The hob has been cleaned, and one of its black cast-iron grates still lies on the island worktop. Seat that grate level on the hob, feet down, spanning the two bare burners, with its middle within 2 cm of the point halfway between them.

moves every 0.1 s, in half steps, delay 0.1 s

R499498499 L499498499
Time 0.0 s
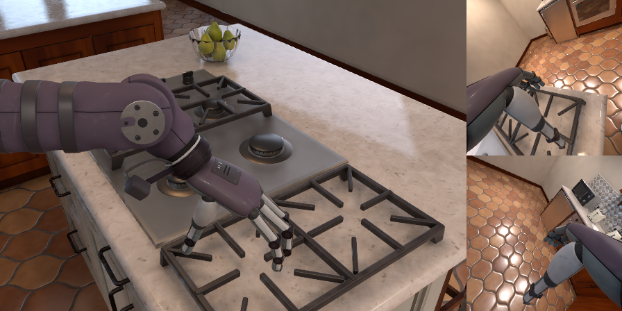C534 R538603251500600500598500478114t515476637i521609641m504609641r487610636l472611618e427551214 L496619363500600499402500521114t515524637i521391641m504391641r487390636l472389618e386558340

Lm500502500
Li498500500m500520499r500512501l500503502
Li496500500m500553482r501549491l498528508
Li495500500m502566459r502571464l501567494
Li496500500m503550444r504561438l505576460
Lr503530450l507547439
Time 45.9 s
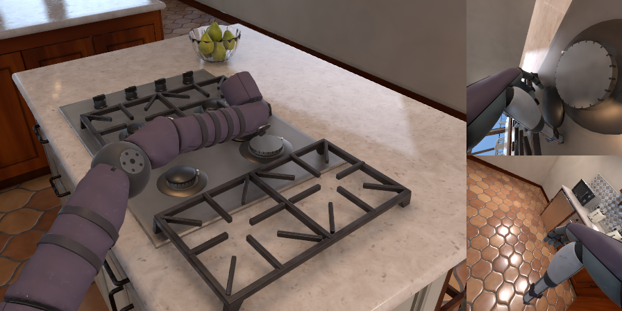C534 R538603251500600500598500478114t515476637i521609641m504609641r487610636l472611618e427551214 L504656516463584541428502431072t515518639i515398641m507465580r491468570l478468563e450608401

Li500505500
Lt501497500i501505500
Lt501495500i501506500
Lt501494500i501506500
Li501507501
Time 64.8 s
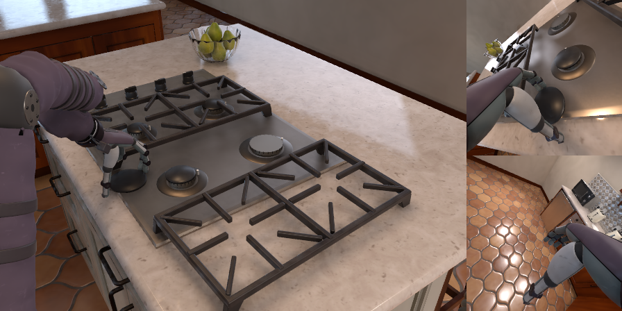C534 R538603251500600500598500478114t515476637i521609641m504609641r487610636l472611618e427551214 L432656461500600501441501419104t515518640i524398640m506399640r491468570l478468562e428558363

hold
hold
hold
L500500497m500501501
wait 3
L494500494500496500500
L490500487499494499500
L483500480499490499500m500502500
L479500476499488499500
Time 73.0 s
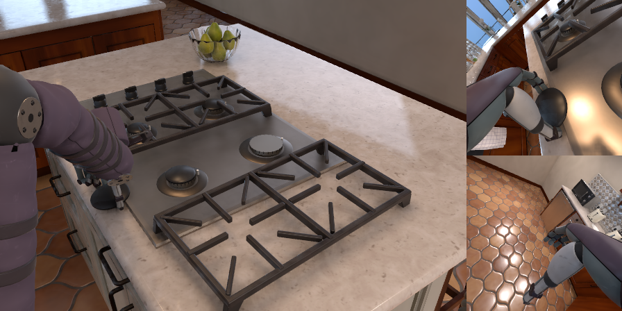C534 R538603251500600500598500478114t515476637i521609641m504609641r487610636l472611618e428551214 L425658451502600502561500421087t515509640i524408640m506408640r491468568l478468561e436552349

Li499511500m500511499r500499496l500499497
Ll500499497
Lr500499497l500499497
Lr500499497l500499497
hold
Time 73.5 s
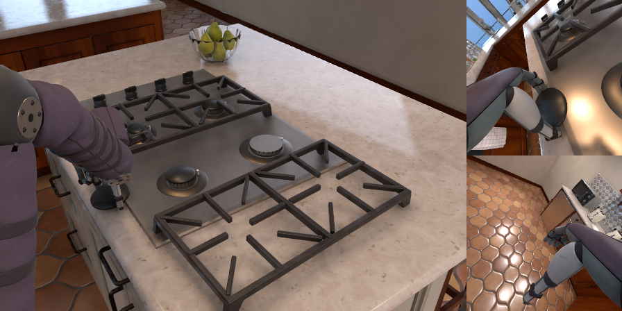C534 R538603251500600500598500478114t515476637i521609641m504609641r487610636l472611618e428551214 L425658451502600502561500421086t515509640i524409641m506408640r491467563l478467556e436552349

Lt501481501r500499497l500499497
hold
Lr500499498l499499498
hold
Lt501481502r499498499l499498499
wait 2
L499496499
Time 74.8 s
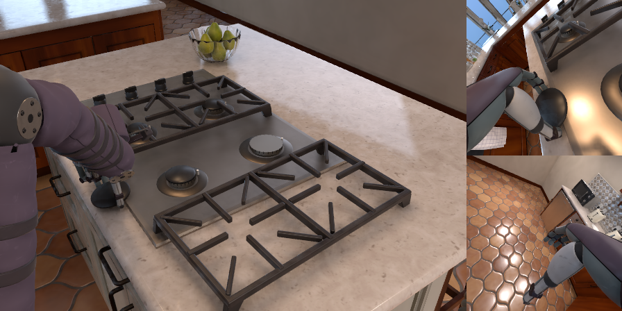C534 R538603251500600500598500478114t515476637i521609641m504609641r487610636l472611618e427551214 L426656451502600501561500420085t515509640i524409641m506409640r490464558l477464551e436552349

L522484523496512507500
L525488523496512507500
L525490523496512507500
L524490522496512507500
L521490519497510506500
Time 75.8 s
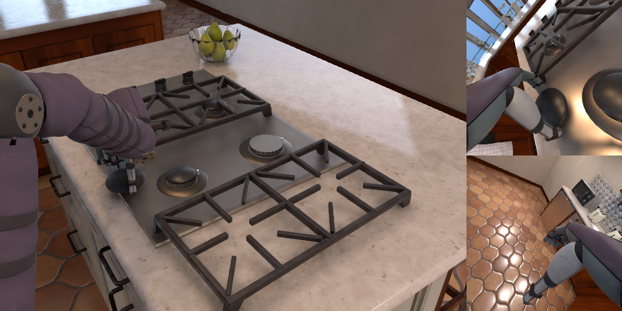C534 R538603251500600500598500478114t515476637i521609641m504609641r487610636l472611618e427551214 L433653458494600497549500413085t515509640i524409641m506409640r490464558l477464551e434554354

hold
L507486502
L517472506500502500500
L535462516500506500500
L552460522500512500500
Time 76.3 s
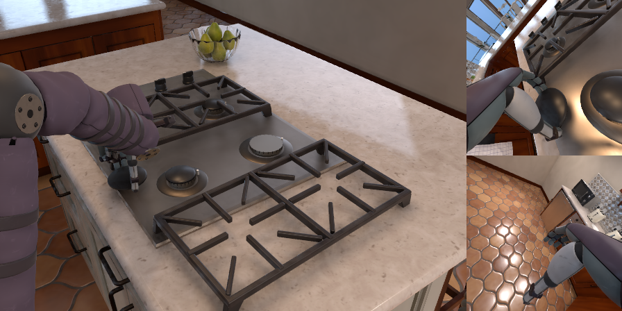C534 R538603251500600500598500478114t515476637i521609641m504609641r487610636l472611618e427551214 L435650459494600497549500413085t515509640i524409641m506409640r490464558l477464551e434554354

L570472529500518500500
L583484534500522500500
L594492537501524499500
L598494538503526500500
L600494540503526500500
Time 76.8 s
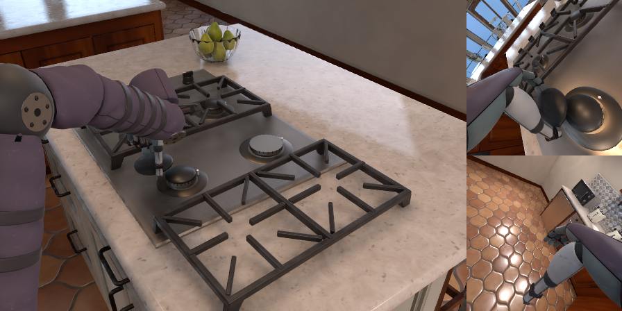C534 R538603251500600500598500478114t515476637i521609641m504609641r487610636l472611618e427551214 L452646467494600498536500407085t515509640i524409641m506409640r490464558l477464551e434556359

L598496538503526500500
L597496540501526499500
L598496538501526499500
L597496540501526499500
L598496538501526499500
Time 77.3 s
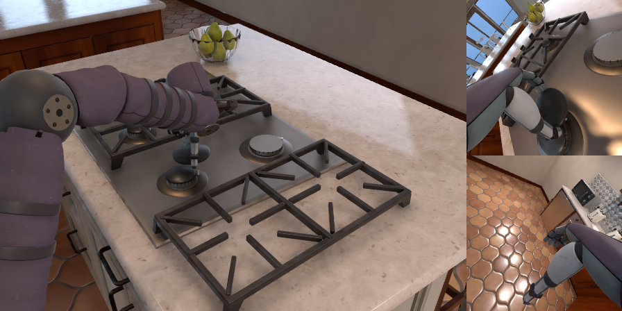C534 R538603251500600500598500478114t515476637i521609641m504609641r487610636l472611618e427551214 L474646476493600500517501401085t515509640i524409641m506409640r490464558l477464551e437562369

L597496540503526500500e517548555
L597496540504526499500
L596498541503526497500
L596498541503524497500
L596502538501522499500
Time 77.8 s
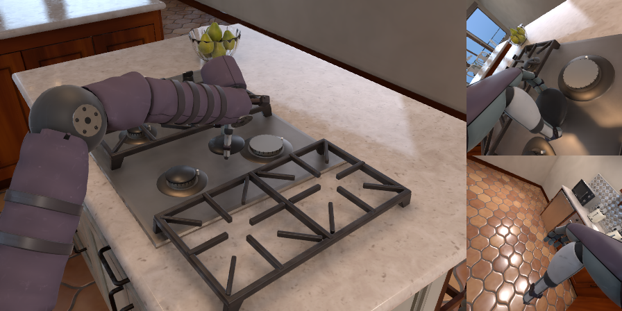C534 R538603251500600500598500478114t515476637i521609641m504609641r487610636l472611618e427551214 L495646485494600502497502400085t515509640i524409641m506409640r490464558l477464551e442573381

L588504540503518500500
L579504535501512499500
L570504532501506499500
L558504525
L545508521
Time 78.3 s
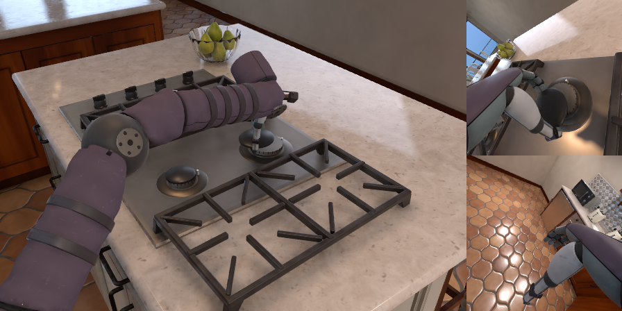C534 R538603251500600500598500478114t515476637i521609641m504609641r487610636l472611618e427551214 L514648493494600503487502401085t515509640i524409641m506409640r490464558l477464551e452589391

L528510512
L514510506
L504506501
hold
hold
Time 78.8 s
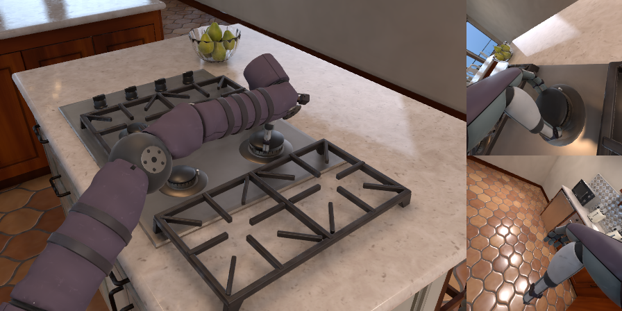C534 R538603251500600500598500478114t515476637i521609641m504609641r487610636l472611618e427551214 L519650496494600503487503401085t515509640i524409641m506409640r490464558l477464551e460599393

hold
hold
hold
L496494499
hold
L496494499
L496494499
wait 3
L497502497
L496508499
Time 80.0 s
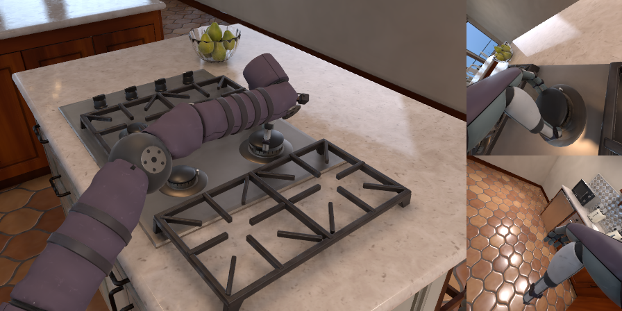C534 R538603251500600500598500478114t515476637i521609641m504609641r487610636l472611618e427551214 L519650496494600504487503401085t515509640i524409641m506409640r490464558l477464551e460599393

L496510499499500501500
L496508499
L497506497
L497504497
L496502499
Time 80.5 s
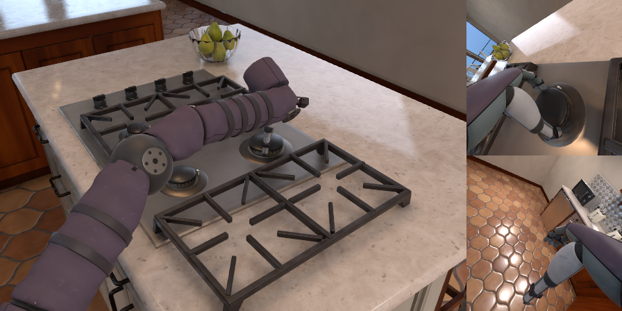C534 R538603251500600500598500478114t515476637i521609641m504609641r487610636l472611618e427551214 L519653496494600503487502401085t515509640i524409641m506409640r490464558l477464551e460600393

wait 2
Lt499490501i500505500m500505500
Lt499500500i500499500m500500501
Lt500502500i500498500m500498500
Lt500504500i500496500m500496500
Lt500506500i500490500m500490499r500501503l500502503
Lt500506500m500491500r501503507l501503506
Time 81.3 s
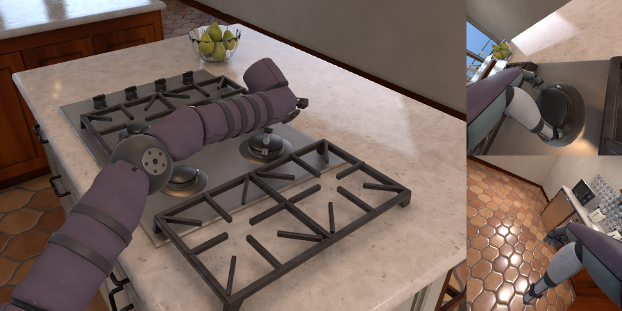C534 R538603251500600500598500478114t515476637i521609641m504609641r487610636l472611618e427551214 L519653496494600503487502401092t515513640i524406641m506406641r490464558l477464551e460600394

Lt500503500i500495500m500494500r501504508l501503507
Lm500499500r501503508l501502507
L497488497r500501505l500501505
L497472497r500500503
L497456491
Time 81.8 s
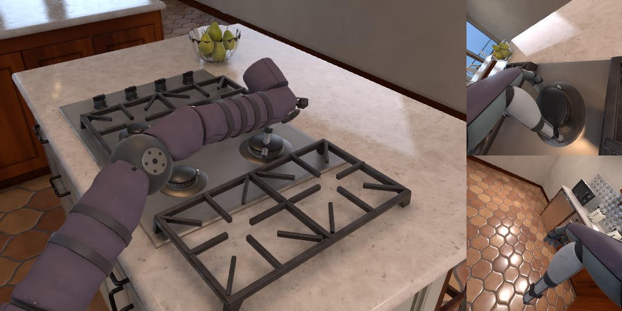C534 R538603251500600500598500478114t515476637i521609641m504609641r487610636l472611618e427551214 L519652496494600503487502401104t515517640i524399641m506398640r491468569l478468561e460600394

L496448479r500500501l500500501e490476493
L493454470e479460490
L493462467e475458488
L495474472
hold
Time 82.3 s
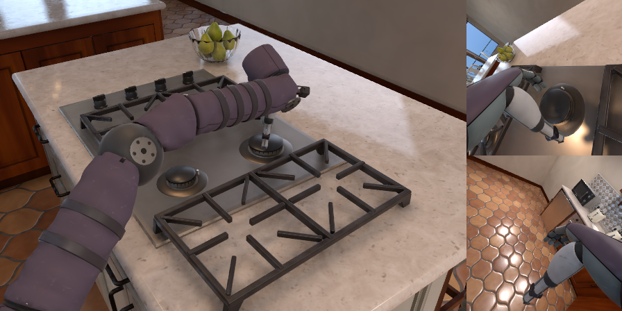C534 R538603251500600500598500478114t515476637i521609641m504609641r487610636l472611618e427551214 L518644492494600503487502401104t515517640i524399641m506398640r491468570l478468562e458594391

hold
hold
hold
L498492477500510500500t500488500i500511500m500512500
L497488453500522500500
L494482428499532499500t500489499i500511499m500512500
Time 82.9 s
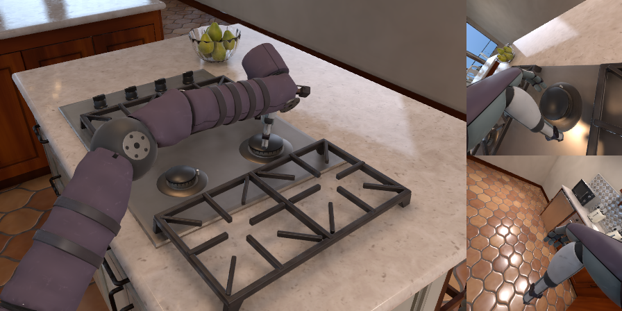C534 R538603251500600500598500478114t515476637i521609641m504609641r487610636l472611618e427551214 L518643489494600503484502401091t515511640i524404641m506405640r491468570l478468563e456591390

L492482414499538499500t500491499i500511499m500512500
L492482408496540499500t500489500i500512500m500512500
L493484407497542500500t500489500i500512500m500512500
L493486407496542499500t500490500i500512500m500512500
L493490407496542499500t500492500i500512500m500512500
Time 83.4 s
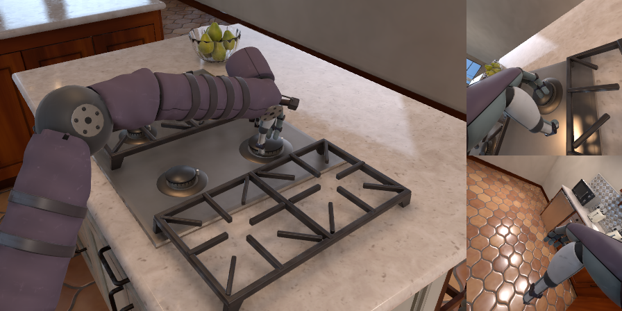C534 R538603251500600500598500478114t515476637i521609641m504609641r487610636l472611618e427551214 L517639471495600504457501410056t515494639i524423640m506423640r491468570l478468563e444573380

L492494408496540499500t500494500i500506500m500505500
L493498409497540500500t500495500i500504500m500504500
L494500411499540499500t500494500i500502500
L496502415497538497500t500499500i499504500m500505499r500500499l500500499
L493504426497534497500i500502500m500501500r500500501l500501500
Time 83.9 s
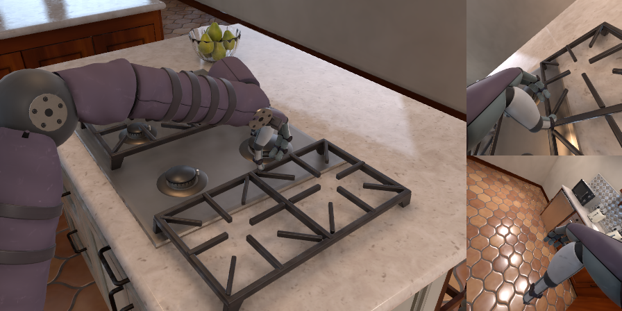C534 R538603251500600500598500478114t515476637i521609641m504609641r487610636l472611618e427551214 L516639451497600504431501427036t515484640i524433640m506433640r491468570l478468562e439561366

L494506439497528500500t500494499i500503499m500503499r500500499
L496508456497522500500t501484497i499506498m500506498r500499497l500500498
L498510472497514500500t500497500i500501500m500501500r500500499l500499500
L497508486497508500500t499504501i500497501m500497501r500500501l500500501
hold
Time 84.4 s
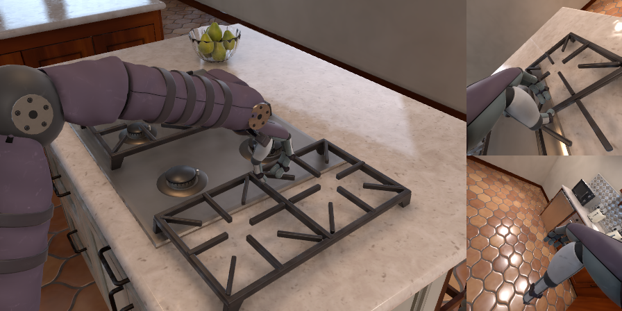C534 R538603251500600500598500478114t515476637i521609641m504609641r487610636l472611618e427551214 L516641440498600503420500441024t516476638i523437639m506438639r491467568l478468561e438557359

L497500497500502500500
Lt500501500
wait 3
L496516499t500495500i500504500m500504500
L496534499
L496550499t500495500i500504500m500505500
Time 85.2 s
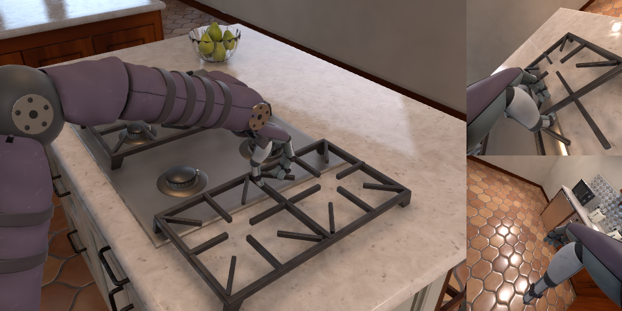C534 R538603251500600500598500478114t515476637i521609641m504609641r487610636l472611618e427551214 L516642440498600503419500442032t515481639i523434640m506435640r491468570l478469563e438557359

L497548500500500500500t500496500i500504500m500504500
L497538500t500496500i500504500m500504500
L499526499i500504500m501504500
Lt500496500i500504500m501504500
L499504499t500496500i500504500m500505500
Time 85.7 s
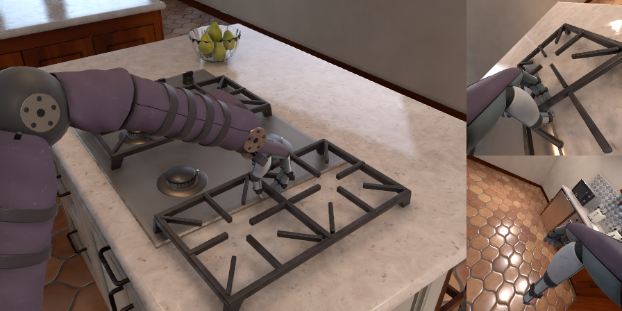C534 R538603251500600500598500478114t515476637i521609641m504609641r487610636l472611618e427551214 L516652440498600502419500442018t515474639i523441640m506442640r491468570l478469563e438559363

Lt500496500i500504500m500505500
Lt500496500i500504500m500505500
Lt500496500i500504500m500500499
Lt500496500i500505500m500499500
Lt500495499i500502499m499504499l500500499
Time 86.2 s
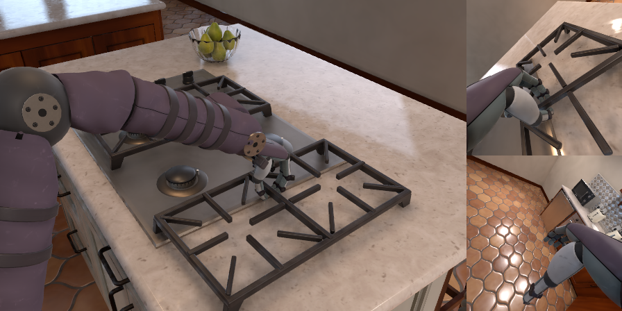C534 R538603251500600500598500478114t515476637i521609641m504609641r487610636l472611618e427551214 L516653440498600503419500442007t515469640i524447641m507447641r491468570l478469563e438559364

Lt501484495i498507497m499511496r500500497l500499497
Lt503473489i497513493m499515493r500500496
Lt503471487i496515493m499515492l500499497
L499492499t503471488i497516493m499514493r500499496l500499497
Lt503474489m500511494l500499497
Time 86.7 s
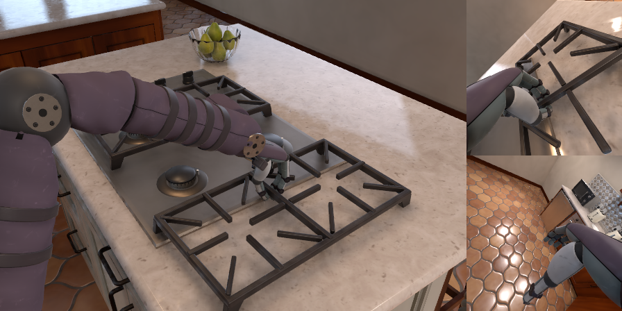C534 R538603251500600500598500478114t515476637i521609641m504609641r487610636l472611618e427551214 L515654440497600502419499442000t516463638i523450639m506453639r491467566l478468560e438559364

Lr500499497l500499497
Lt502474489i495515493m500511494r500499497l500499497
L503482497503502500500r500499497l500499497
L503476497504502501500
L504470499507500502500i497516492r500499497l500499497
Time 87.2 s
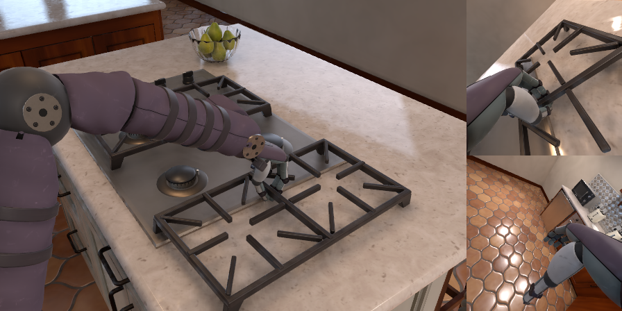C534 R538603251500600500598500478114t515476637i521609641m504609641r487610636l472611618e427551214 L515654440497600502419499441000t516461638i523451640m506455639r491466562l478466555e438559364

L504464499507500502500
L506460497t503474488i498516493m500513492r499499498l499499498
L504460496506502500500
L503466497506500500500
L503472494t502472487m496514492r500499499
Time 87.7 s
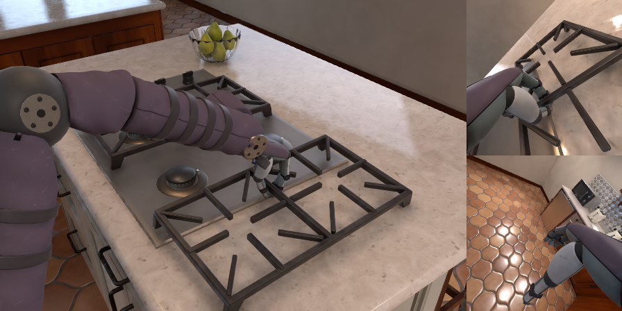C534 R538603251500600500598500478114t515476637i521609641m504609641r487610636l472611618e427551214 L516651440495600505419499442000t517461638i523451641m509454639r491464558l477465552e438558362

L501464496
hold
hold
hold
hold
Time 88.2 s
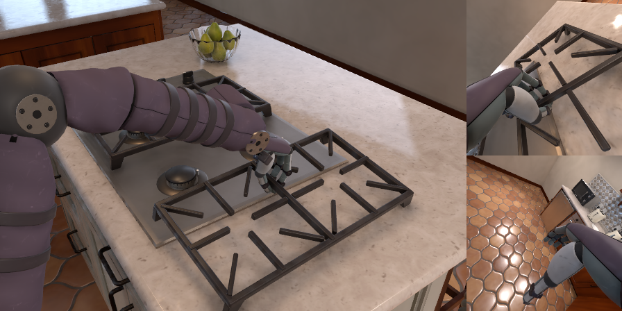C534 R538603251500600500598500478114t515476637i521609641m504609641r487610636l472611618e427551214 L516648439494600506419499442000t515461638i523450641m502457639r491463557l477465552e438557360

L493484507
L488484517
L480484528503500500500
L473484538e491510522
L467482546e488512528
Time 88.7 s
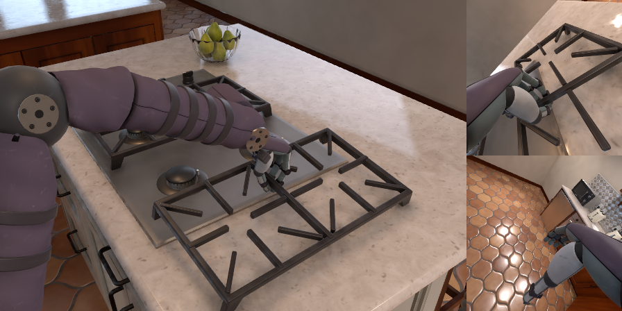C534 R538603251500600500598500478114t515476637i521609641m504609641r487610636l472611618e427551214 L515648441494600506419499442000t516460638i523450641m502457639r491463557l477465552e438558361

L461482555501502499500e487516532
L458482560e488518534
L457484562e490520535
L457484564e490520535
L455484563e494520534
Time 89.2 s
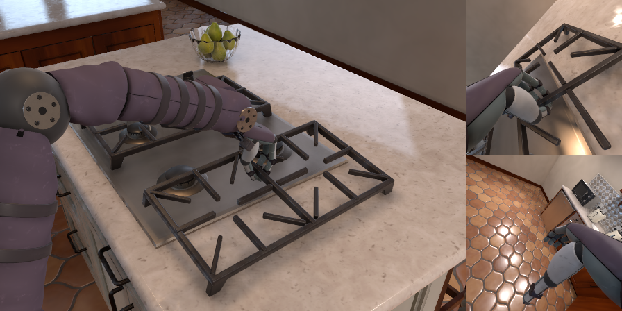C534 R538603251500600500598500478114t515476637i521609641m504609641r487610636l472611618e427551214 L508648452494600506418499443000t516460638i523450641m502457639r491463557l477465552e435561367

L457484564e492522535
L455484563e492524538
L457482564503502497500
L455482563
L459482559
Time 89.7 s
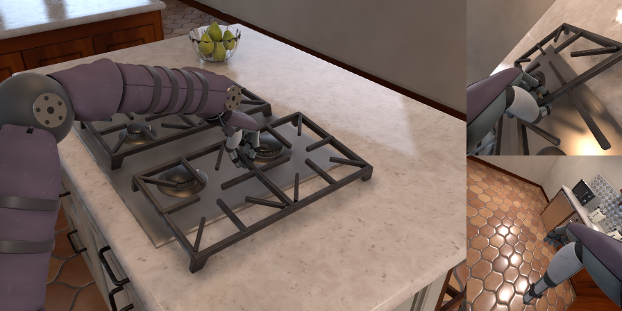C534 R538603251500600500598500478114t515476637i521609641m504609641r487610636l472611618e427551214 L500649466494600506417499444000t516460638i523450641m502457639r491463557l477465552e433566375

L461484552503500500500
L465484545
L471484536
L478482527
L484480518
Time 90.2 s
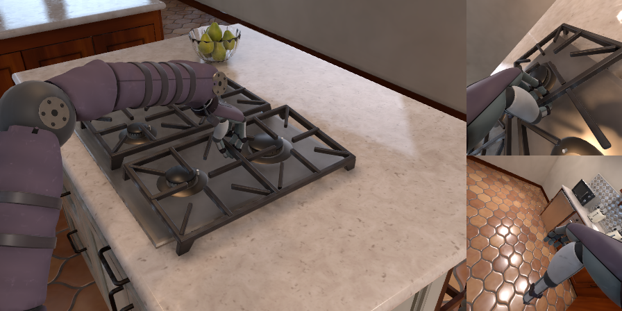C534 R538603251500600500598500478114t515476637i521609641m504609641r487610636l472611618e427551214 L493649477494600506417499444000t516460638i523450641m502457639r491463557l477465552e430572382

L490480510
hold
hold
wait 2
L493490501500500497500
L491496503499500496500
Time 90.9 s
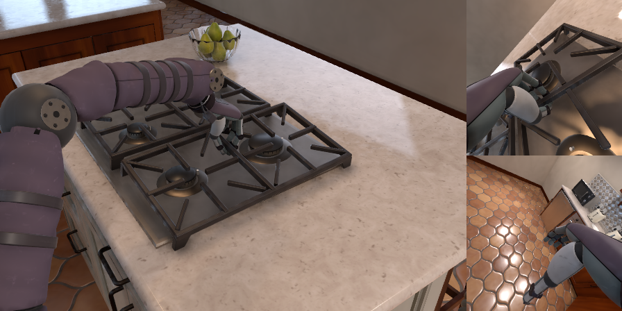C534 R538603251500600500598500478114t515476637i521609641m504609641r487610636l472611618e427551214 L492649479494600507417499444000t516460638i523450641m502457639r491463557l477465552e430573383

L490502504497500497500
L490504504497500497500
L491500503497500497500
L491498503499500496500
L491494503
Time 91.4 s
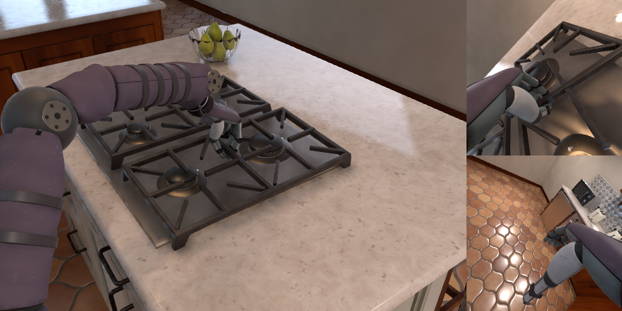C534 R538603251500600500598500478114t515476637i521609641m504609641r487610636l472611618e427551214 L491652480496600504417499445000t516459638i523450641m501456639r491463557l477465552e429575386

L493492501500498497500
hold
hold
hold
hold
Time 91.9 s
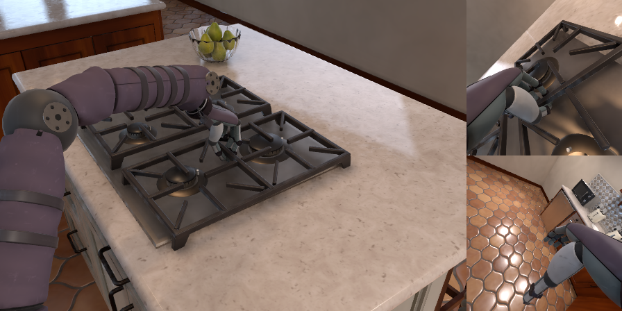C534 R538603251500600500598500478114t515476637i521609641m504609641r487610636l472611618e427551214 L491654480497600502417499444000t516459638i523450641m501456640r491463557l477465552e429577387

L494496500t501486495i499509496m503507496
Lt501500500i500501500m500501500
L494494500t500502500i500498500m499498500
Lt499504500i499496500m498496500
Lt499511500i499491499m499489499r500502503l500501503
Lt499521501i500483499m501483499r500502506l501503506
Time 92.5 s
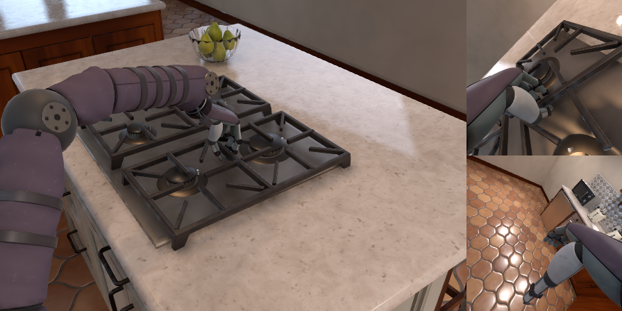C534 R538603251500600500598500478114t515476637i521609641m504609641r487610636l472611618e427551214 L491654481498600503417500444001t516464638i523446641m500451642r491463557l477465552e429577387

Lt499520501i500482499m503480499r500501508l501503507
Lt500511501i501493500m506480499r500501507l501502507
Lt500502500i500501500m505482498r501502506
Lm505486499r501502505l500500503
L499494499i500502500m504489501
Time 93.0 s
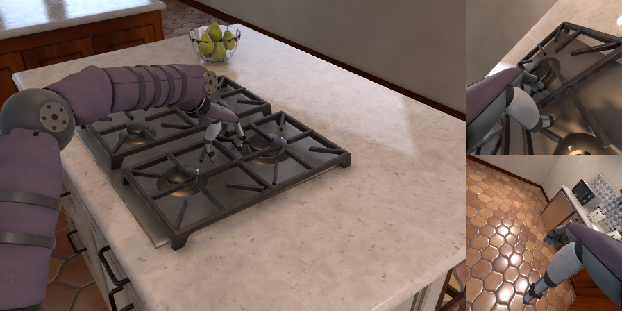C534 R538603251500600500598500478114t515476637i521609641m504609641r487610636l472611618e427551214 L490653480498600504417501444036t515483639i523432641m507432637r491467568l478468561e428576386

L499472499
L501448496m501495503
L504430487m501499502
L516436471m497506502
L532456450m496509501
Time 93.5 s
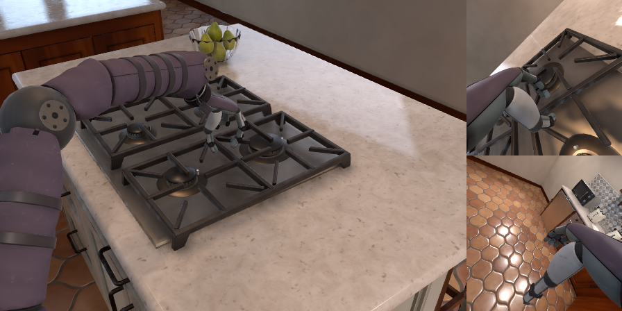C534 R538603251500600500598500478114t515476637i521609641m504609641r487610636l472611618e427551214 L491646480498600503417500444039t515482639i524433641m510423640r492467570l478468562e429575385

L545480434m496508500
L551494426
L551498426
L549498430500498500500m500501500
L546500436
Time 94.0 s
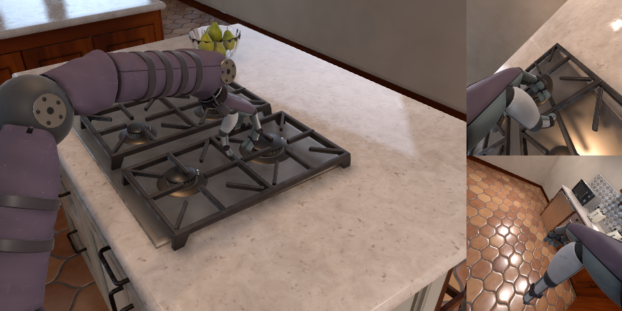C534 R538603251500600500598500478114t515476637i521609641m504609641r487610636l472611618e427551214 L501640466498600503417500444034t515483639i524433641m506433641r492467570l478468562e433567376

L538502444
L528506457
L516510473
L509508483
hold
